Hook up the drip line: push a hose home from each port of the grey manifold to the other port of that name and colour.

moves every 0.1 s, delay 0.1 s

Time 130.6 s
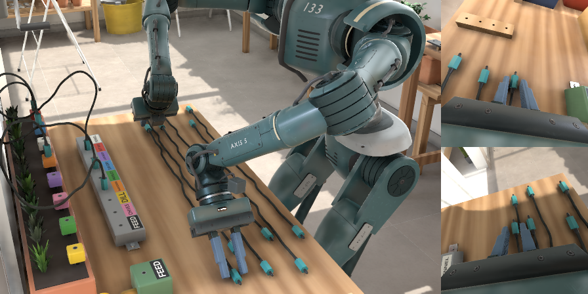C528 R453666599476571566594500534024e462587625 L506672450525570433406500465024e547591455

R505493485
R504496489500501500500
R502498493
hold
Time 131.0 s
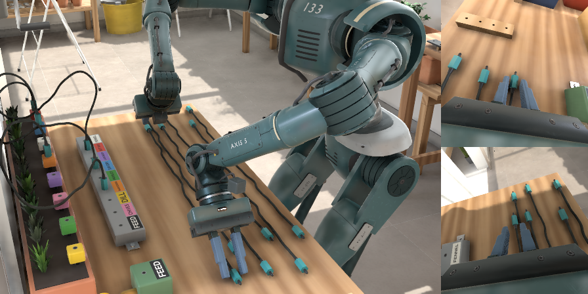C528 R455662593476571567594501533024e462587620 L506672450525570433406500465024e547591455

R500500499
hold
hold
R497505508
R494510516501499500500
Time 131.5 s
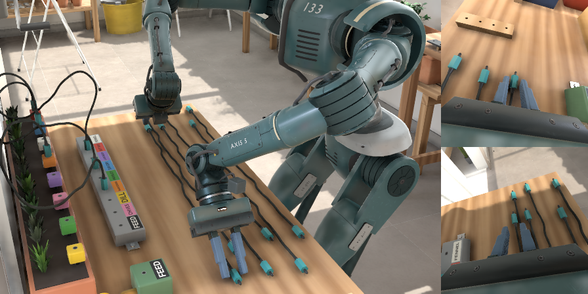C528 R455663593476571567594501533024e462587621 L506672450525570433406500465024e547591455

R492514520
R493515518
R494515514e499504509
R496514509e500502503
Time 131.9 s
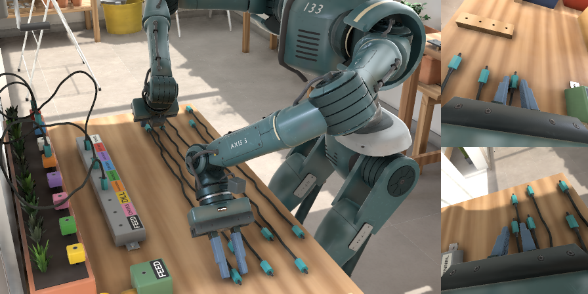C528 R452669601476570567594500534024e462589626 L506672450525570433406500465024e547591455

R498510504e500502499
R500507501e500505500
hold
hold
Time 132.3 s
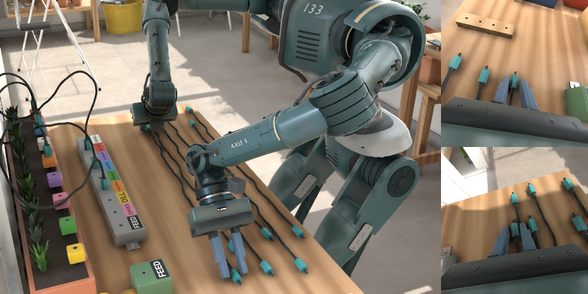C528 R452671602475570567594500534023e462590626 L506672450524570433406500466024e547592455

hold
hold
hold
R501494497
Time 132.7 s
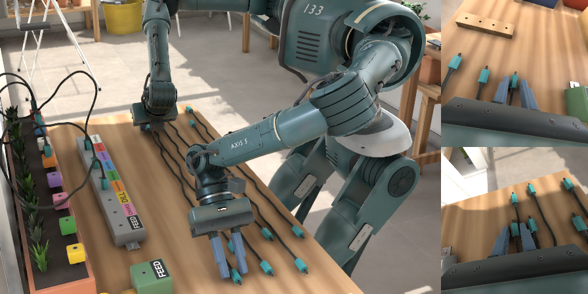C528 R451671602475570567594500534024e462590626 L506672450524570433406500466024e547592455

R503485493
R505480487
R506483483
R506489483501500500500
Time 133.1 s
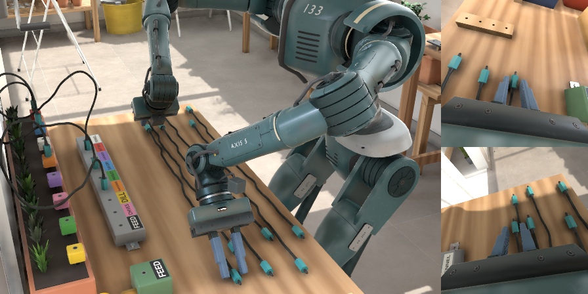C528 R453665597475570567594500534024e462587624 L506672450525570433406500465024e547592455

R505493485
R504496490
R502498493
hold
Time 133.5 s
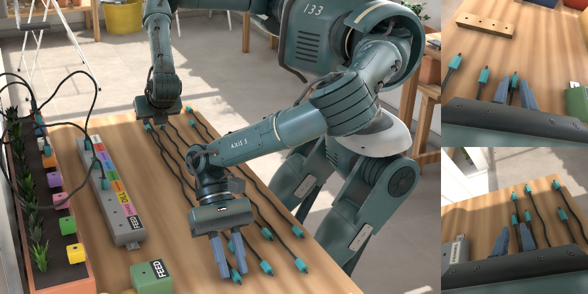C528 R455663593475570567594500534024e463587620 L506672450525570433406500465024e547592455

hold
hold
R498501510 L498494510
R496501520500499500500 L496486522
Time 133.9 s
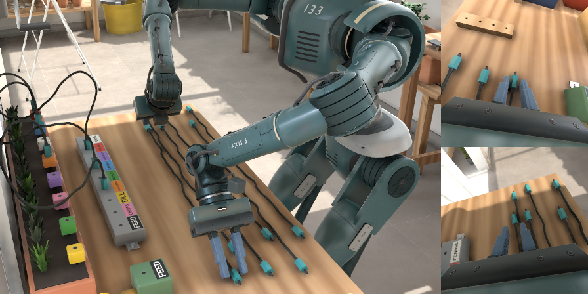C528 R455663594475569568594500534024e462587621 L506672451525571434406500465024e547592456

R494501527 L493481536
R493502528499499500500e499493525 L494484543500499500500e479494511
R493502526499499500500 L494489543e478497513
R495501523500499500500 L495493538500498500500e480500513
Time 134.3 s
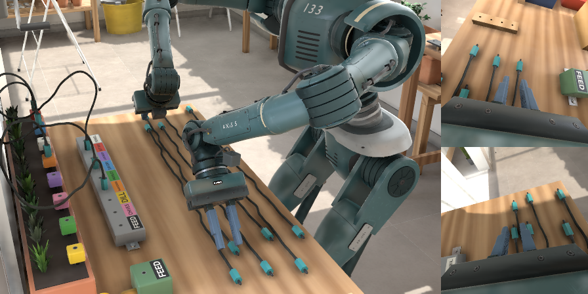C528 R452663605474570566593500536024e462584631 L504665467525571434406500465024e539589460

R497501519500499500500 L497497531e482502512
R497501515 L497497524
R497500510500499500500 L498498517
R499502506 L499501511
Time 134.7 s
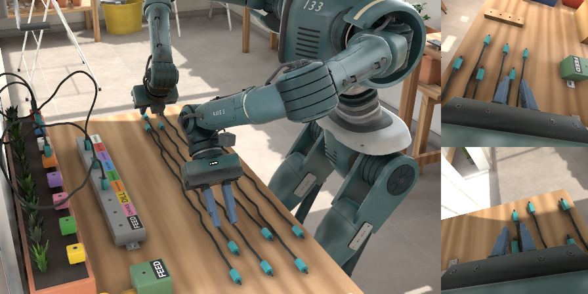C528 R451664611474570566593500537024e462583637 L503664478526571434407500464024e533590464

R499500502
hold
R500500500
hold
R499500501 L501501499
R497503508 L504504492
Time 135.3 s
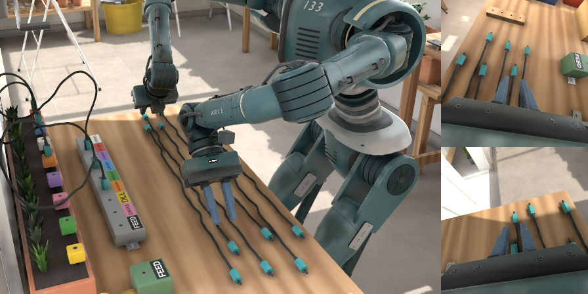C528 R451664612473570566593500537024e462583637 L503664479526571434407500464024e533590465

R494507516 L507508484500499500500
R494512519 L508512481
R494515517 L507514482
R495515512 L505515487
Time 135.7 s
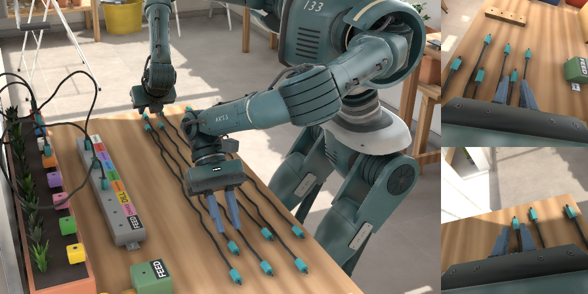C528 R449667618474570566593500537024e463585643 L505668473526571434407500463024e537592461

R497514508 L503514492
R499511504 L502511496
R499507501 L501507498
hold
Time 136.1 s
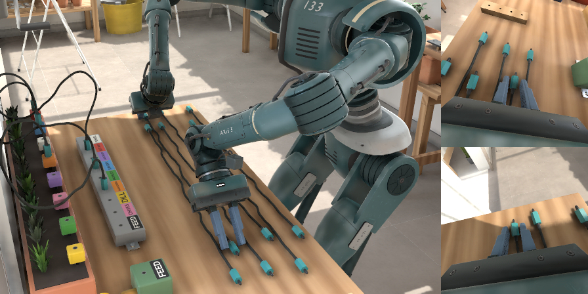C528 R448672621474570566593500537024e463587643 L506672470526571434407500463024e538594461

hold
R500503500499500499476 L500503500501500500476
hold
hold
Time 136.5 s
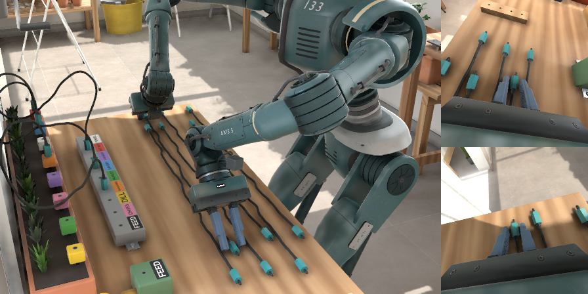C528 R448672621474570566593499537019e463587643 L507672470526571435407500463016e538594461

L499503499500500500500
R498500498499501501500 L499501499
R498489497496503502500 L497490501502498503500
R497475496492505504500 L494477504505495507500
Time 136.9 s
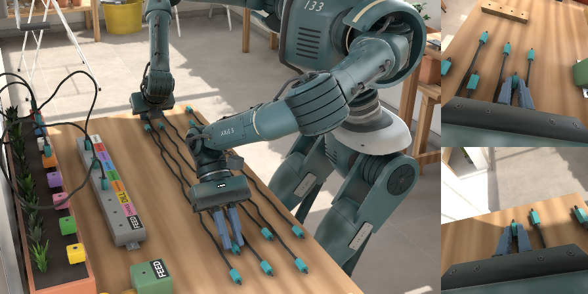C528 R448672621475571566593500536014e463587644 L506672470526571435407500463014e538594460

R497464495488508505500e507476523 L490465506507493511500
R495460494486510506500 L485460507508492512500
R491461492486511506500 L479461505508491512500e510479495
R489462490486511505500 L475461504508491513500e508481497
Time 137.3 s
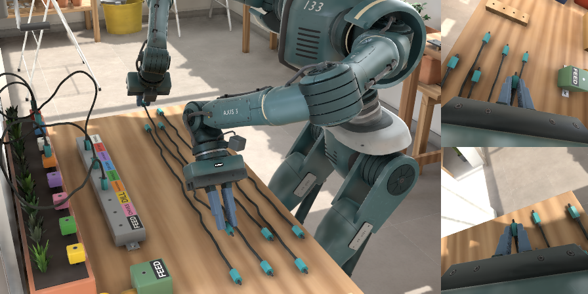C528 R446658618476580556596513524014e466577654 L501658473521581445412491453014e544586457

R488464490486511505500 L473463502508491513500e507483498
R487465489486511506500 L472464502509491513500
R485465489486511506500 L469464502509491513500
R484466488485510506500 L467465502508492513500
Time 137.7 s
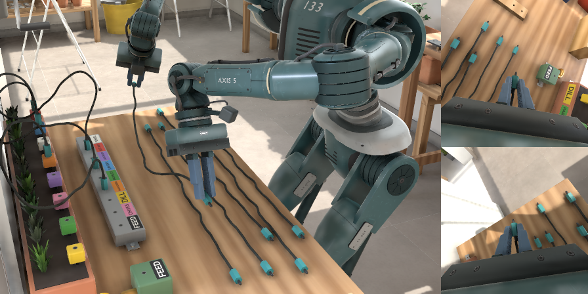C528 R441644614477587544597522507014e469573660 L492644474513589456421483441014e546581457

R484468487485510506500 L466468503508492513500
R484470486485511506500e506490507 L464469505509491514500
R484474486486511506500 L463472509509491514500
R485476485486510506500 L461474511508491514500
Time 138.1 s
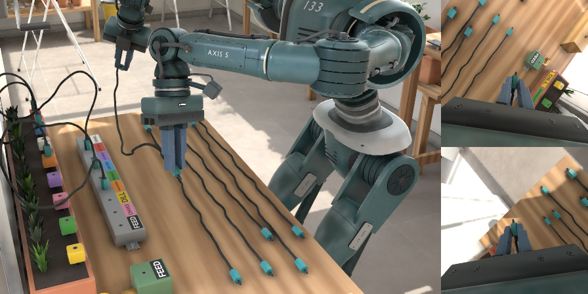C528 R434629608475593527594530483014e472569664 L475629475499595470435477428014e543576459

R485480484485510505500 L460477515508492513500
R485482483485510505500 L459479518508492513500e483494513
R485485482485511506500 L458482521508491513500e482494515
R486487482485510506500 L457484524509491514500e480497516
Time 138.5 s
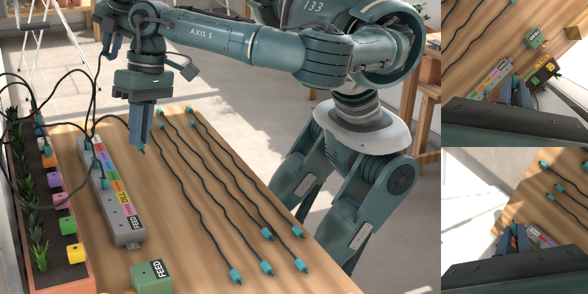C528 R427621601470595511587532463014e473568664 L458620482484597480449475418014e535574465

R486490481485510506500 L456487526509492513500e479500518
R486492480485511506500 L456489528508492513500e478501520
R486496479485511506500 L455491531508492513500e477500523
R487497479486510506500 L457492532508492513500
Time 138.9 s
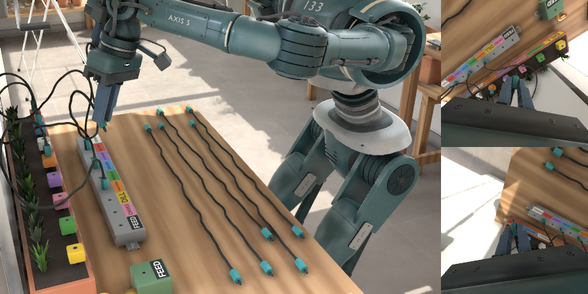C528 R422617593463593496577529443014e472569664 L440614494468594489464478409014e526574473

R488499479486510506500 L458493532508492513500
R489500479485510506500 L458494533508491513500
R490503480485510506500 L459496535508491513500
R490505480485510506500 L460497537507492513500
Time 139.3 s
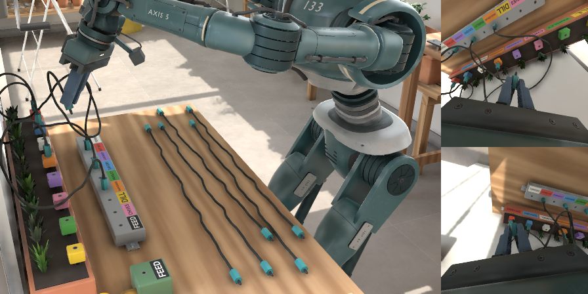C528 R416617585453587484565522427014e471571662 L422612507453588495480484403014e517576485

R493510480485510506500 L464500539507492512500
R496516481485510506500e497508497 L467503541508492512500e484505530
R499529483486510506500 L473510543507493512500
R502540486488509505500 L479518540506494510500
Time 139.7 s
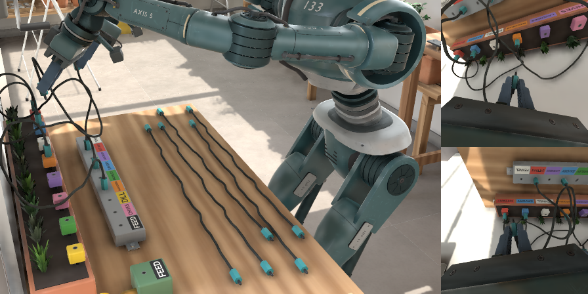C528 R414622577443578475552510415014e469575661 L408612524439579498493493400014e510578497

R503549489490507503500 L484530533505495508500
R502549493493504502500 L489537522504496506500
R501547496496503502500e496521495 L494539514502498504500
R501541498498502501500 L497535508501499503500
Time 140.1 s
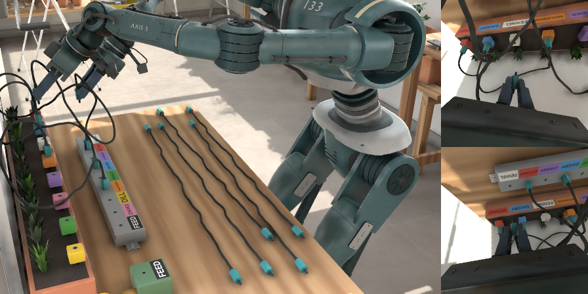C528 R415639573438573471544502410014e467584660 L402623536431573499500498400014e507585503

R500532499 L498528504501499502500e499512502
R500526500499500500500 L499523502
R500519500 L500517501
R500514500 L500513500
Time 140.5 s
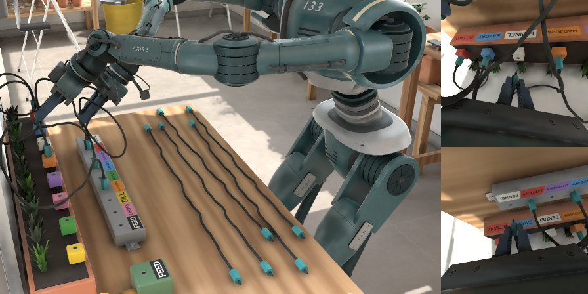C528 R415655572436571470542500409014e466592657 L401636538429571499502500400014e507592504

hold
L500502499
R500499500
R500500500
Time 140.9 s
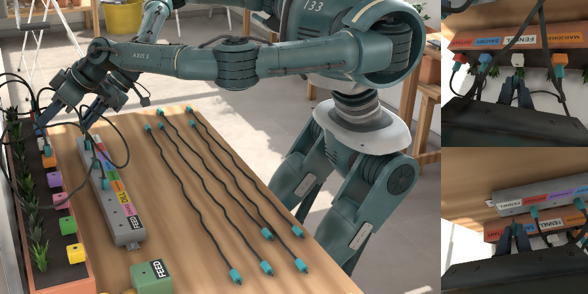C528 R415657572436571470542500409014e466592657 L401638538429571499502500400014e507593504

hold
R500501500
R500504500 L500504500
R500508501 L500508500
R500510501 L500509501501500500500
R500510501 L500508501
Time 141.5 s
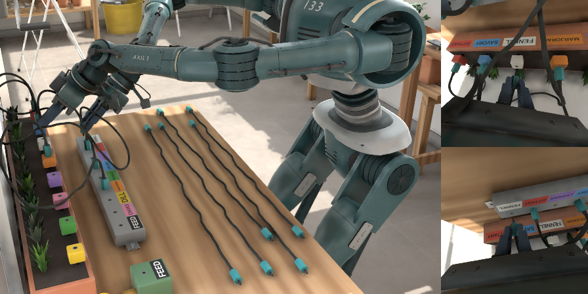C528 R415659572436571470542500409014e466594657 L401641538429571499502500400014e507594504

R500511500500501499500 L500509500
R500511500 L500511500500500499500
R501508500 L500508500
hold
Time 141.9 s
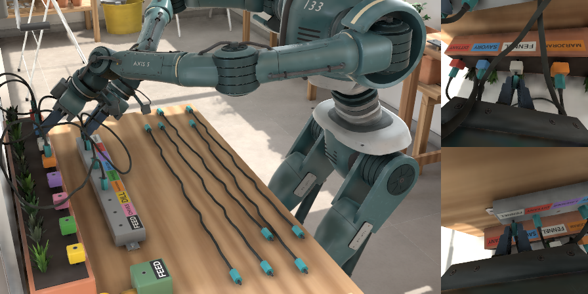C528 R415663572436571471542500409014e466596656 L401644538429571500502501400014e507596505

hold
R500513501501500497500 L500512500500499498500
R501521502501500496500 L500519499500499496500
R501528503502501494500 L500526499501499495500
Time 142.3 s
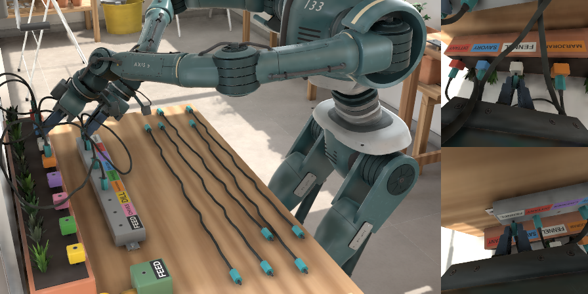C528 R415663572436571470542499409014e466597656 L401644538429570499502501400014e507597506

R502535503503501493500e498507492 L501533499501500494500
R502534504504501493500 L501533499500500493500
R502530504 L501528499
R501519503502500495500 L501517499500500495500
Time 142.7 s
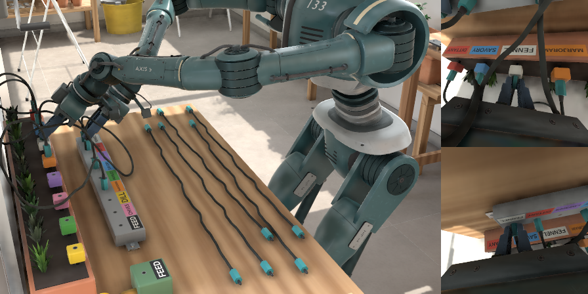C528 R415665572436571471541499409014e465597655 L401646538429570500502501400014e506598507

R501508501501499498500 L501506500500500498500e501494494
R500502501501499499500 L501500500500500499500e501493494
R500498501500499500500 L500496500
R500497501 L500495500499500500500
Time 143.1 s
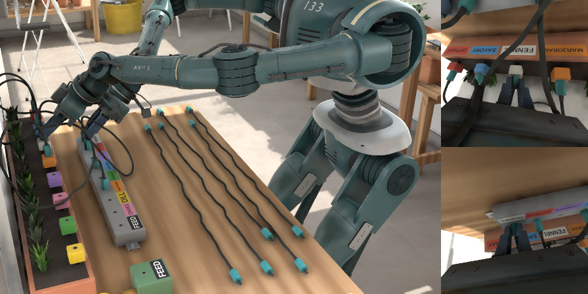C528 R415665572436571470541499409014e466597656 L401646538429571500502501400014e507596505

hold
hold
hold
R500497500500500500510 L501495500500500501510
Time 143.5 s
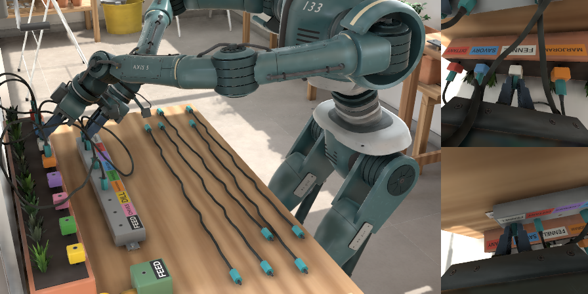C528 R415665572436571470542499409014e466597656 L401646538430571499502501400014e507596505

hold
hold
hold
R502500501 L502502500
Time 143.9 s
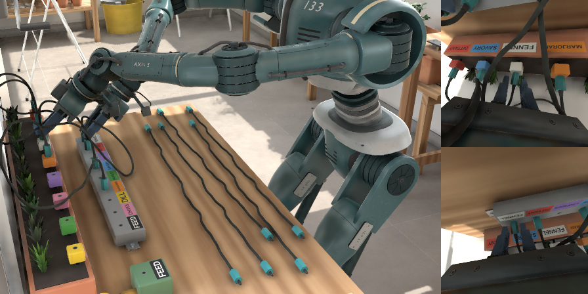C528 R415664572436571470542499409024e466596656 L401644538429570499502501400024e507595505

R510490505502499500500 L511491501
R518480509504497499500 L522479501
R524475511508494497500 L532469499500501499500
R524476511512491495500 L538467498499502497500
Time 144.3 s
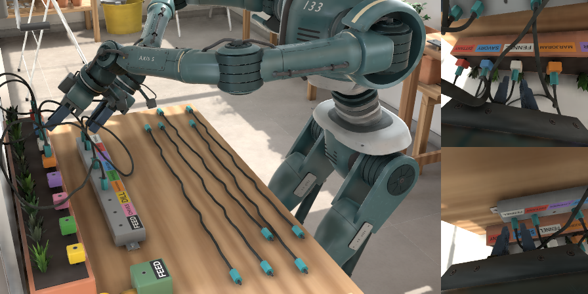C528 R421657576439574471546504411024e467592660 L409637538429571499502501400024e510590496

R521480509515490494500e502473502 L540473491496504493500e516473469
R517484507516489493500 L540484484492508489500
R513488505516489493500 L537493479490510486500
R511490505515489494500 L533498478490510485500
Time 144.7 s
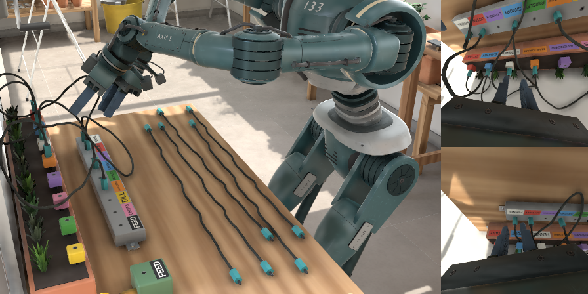C528 R429650579450584480560517422024e468582660 L426629532439579498492491401024e516581484

R510491504515490494500 L531499479491510485500
R509492504515490494500 L530500479491510485500
R508493504515490494500 L529501478490510485500
R507494504515489494500 L529502477490510485500
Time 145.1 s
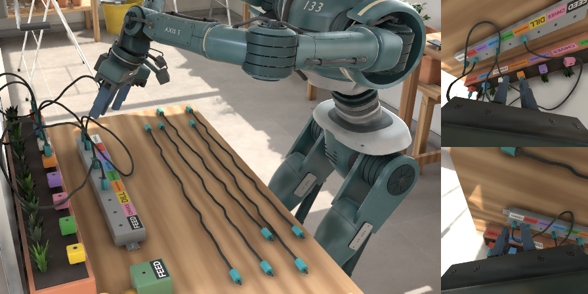C528 R433646580460591492573526437024e467577656 L438629523456590494475481405024e521578479

R506494504515489494500 L528501478490510485500e508490493
R507495503515489494500 L528501477491509485500e508491493
R508497504515490494500 L529503477490509485500e508492493
R508498504515490494500 L529505475490510486500e508495492
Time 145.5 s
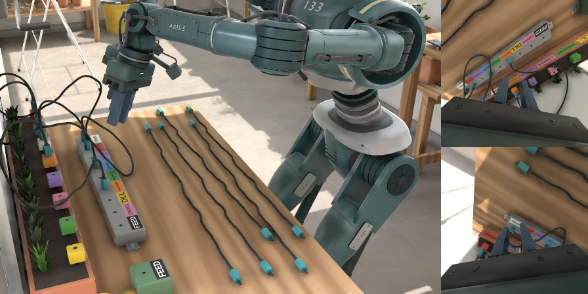C528 R435644582467594504583531453024e466574651 L448629515472595487459476412024e523575476

R508500505515489494500 L529507475490510486500e509495492
R508502505515489494500 L529508474490510485500
R509503505515489494500 L530510473490510485500
R510504505515490494500 L531512471490509485500
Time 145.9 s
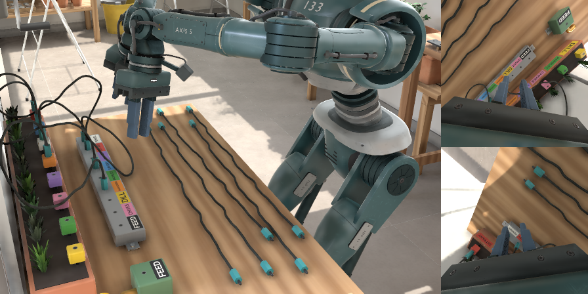C528 R439644584474595520592531474024e465571645 L461632504489596476442474423024e527573473

R511507506515490494500 L531515470490509486500
R510508506515489494500 L531517469491510486500
R510510506515489494500e499499481 L532519469491510486500
R511511506514489494500 L533520467490510486500e511503490
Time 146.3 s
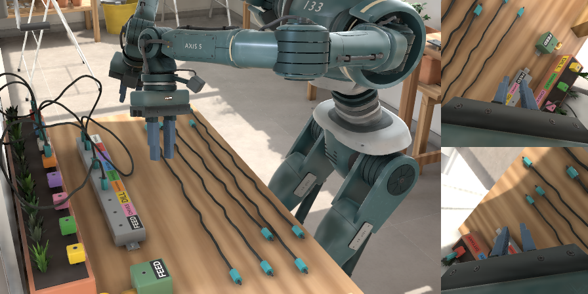C528 R444648587478590538597525498024e464571635 L475639490505592462425479437024e532575467

R512513506514490495500 L533523466490510486500e510503491
R512515507515490495500 L533525465490509485500
R512517506515489494500 L533528465490509486500
R512519506514490494500 L532528465491509487500
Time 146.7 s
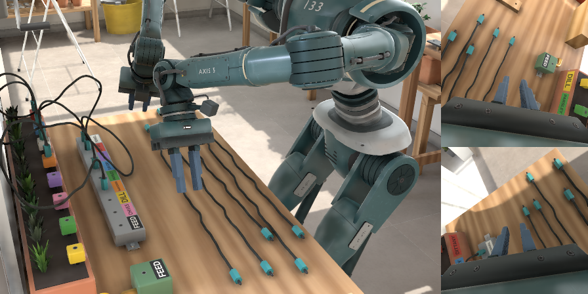C528 R448654589478582553597515517024e463574627 L489649475517584448414487451024e537577463

R512518506513491495500 L530527467492509488500
R511517505511492496500 L526525472493507489500
R509515504509493496500 L520521477494506492500
R508513504507495497500 L516517482495504494500e504505497
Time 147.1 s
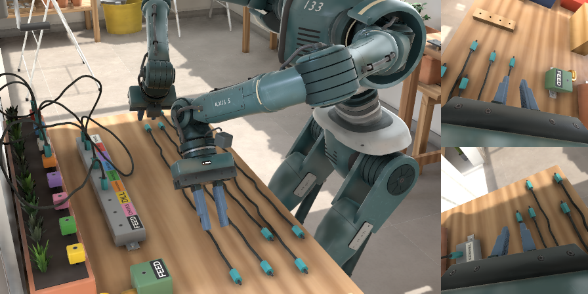C528 R453660591477575562596506529024e463578621 L499659464523575438408496461024e541581460

R506510503505496498500 L512513487496503495500e501503499
R504506502504497499500 L508509491498502496500
R501503501 L504504495
hold
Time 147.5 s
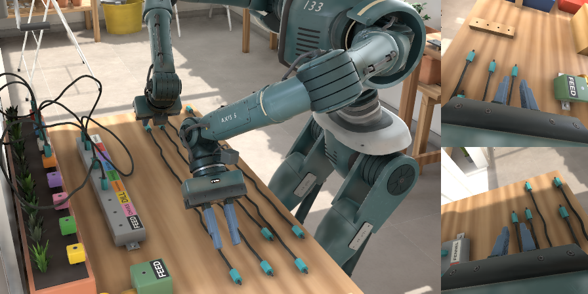C528 R455664592475571566594501535024e463582617 L504664459525571434406500465024e542583458

hold
hold
hold
R497504508 L502504492499501500500
R494508516500500499500 L505509485
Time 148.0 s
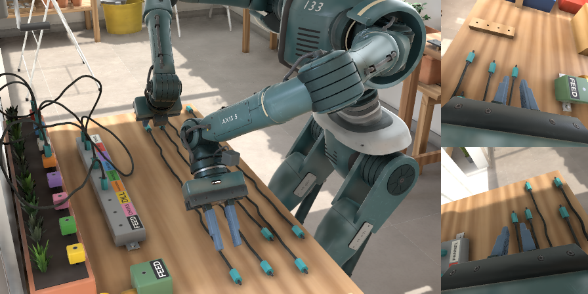C528 R454664593475571566594501534024e463582618 L504664458524571434406500466024e542584458

R492512521 L507514481
R493514518 L505515483
R495515513 L503515488e506513496
R497514508 L502513493e506515496
